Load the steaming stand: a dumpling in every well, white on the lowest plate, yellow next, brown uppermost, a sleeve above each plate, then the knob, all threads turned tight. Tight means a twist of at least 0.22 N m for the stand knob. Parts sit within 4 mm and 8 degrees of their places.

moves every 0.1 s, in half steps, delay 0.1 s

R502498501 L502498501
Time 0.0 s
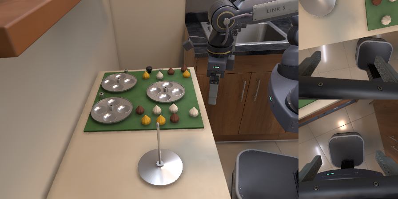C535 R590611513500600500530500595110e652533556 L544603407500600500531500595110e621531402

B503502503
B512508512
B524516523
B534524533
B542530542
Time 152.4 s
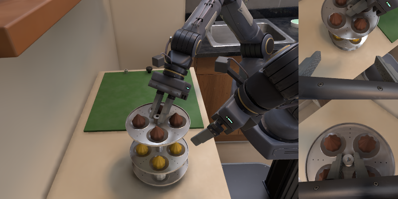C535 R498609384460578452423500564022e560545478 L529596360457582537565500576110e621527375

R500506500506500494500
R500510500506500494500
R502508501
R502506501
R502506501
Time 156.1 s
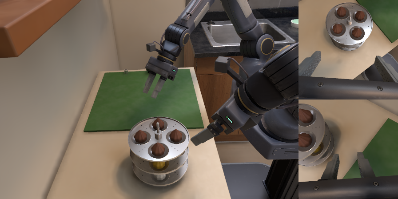C535 R491619433452578459435501576037e567537507 L529596360457582537565500576110e621527374

R470520604500512500500
R472522604500512500500
R472520604502512501500
R470520604502510501500
R471520602500512500500
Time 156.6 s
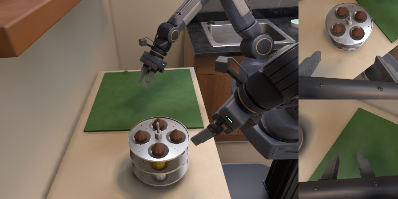C535 R482626464448578465444500583037e567540523 L529596360457582537565500576110e621527374

R470522606500512500500
R470520604500512500500
R470520606500512500500
R471520602500512500500
R472522604500512500500
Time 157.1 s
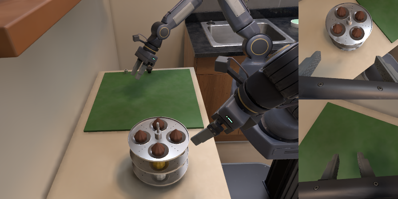C535 R474631489445578470453500588037e567544533 L529596360457582537565500576110e621527375

R472520604499512502500e498534550
R470520604499512502500e497536547
R471522602500512500500e495536542
R471520600502512501500e494538538
R471520602502512501500e494540536
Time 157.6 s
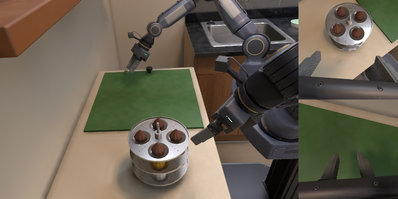C535 R465637517442578476463501593037e566553546 L529596360457582537565500576110e621527375

R470520604500512500500
R473520603500512500500
R471520600500512500500
R473520596500512500500
R479516577499510502500
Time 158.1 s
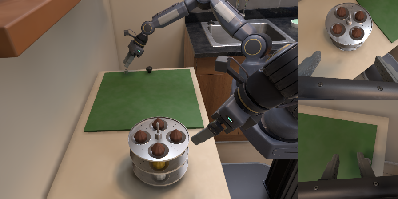C535 R456643545440578483474501596037e564565555 L529596360456582537565500576110e621528375

R488508549501506503500
R494502523
hold
hold
hold
hold
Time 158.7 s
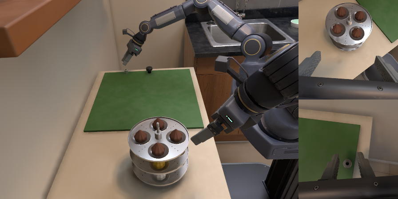C535 R453645554439578486477500597037e562571558 L529596360457582537565500576110e621528375

hold
R501496498
hold
R501498498
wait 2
R504524495
R504550493
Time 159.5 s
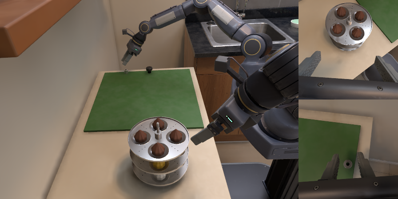C535 R453645554438577486477500597037e562571557 L529596360457582537565500576110e621528375

R504558495
R505548497
R504534499
R502518501
R502508501
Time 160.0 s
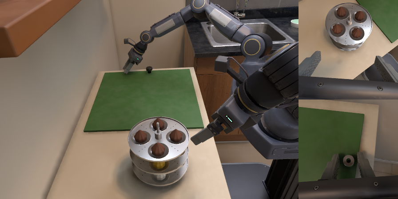C535 R454658553438577486477500597037e560577559 L529596360457582537565500576110e621528375

hold
hold
R503498499500500500464
hold
hold
hold
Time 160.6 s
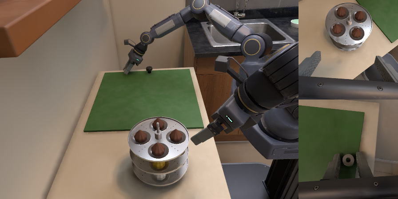C535 R454659553439578486477500597021e559578559 L529596360457582537565500576110e621528375

hold
hold
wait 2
R503478499
R501454496
R506428481
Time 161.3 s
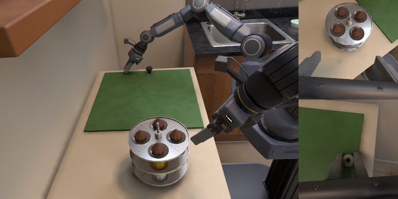C535 R454655553439578486477500597021e560575558 L529596360457582537565500576110e621528375

R511416459500498500500
R519426430500494500500
R524450407500492500500
R527468397500490500500
R527472393498490499500
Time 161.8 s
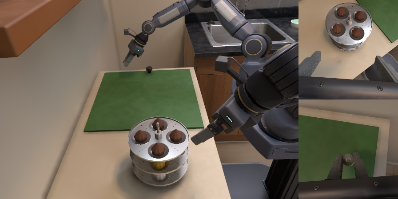C535 R459639533439578482472500596021e564559550 L529596360457582537565500576110e621528375

R527474397498490499500
R528472396500490500500
R528474396500490500500
R528474396500490500500
R528474396500490500500e501472458
